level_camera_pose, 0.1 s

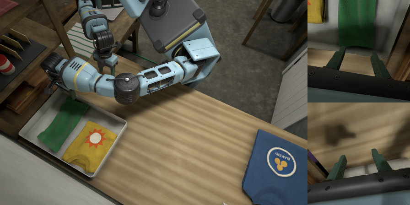R -204 860 618, -8 99 -13, 88 0 -47, 61. L -376 861 489, -4 100 -6, -86 0 52, 61. Base. Camera 991, 4 89 46, 100 -4 0
R449715404492599487588500453061 L406715372496600494414500552061 B500500500

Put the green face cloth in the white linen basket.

R450714406493599488587500452063 L412712370495600493415500553063
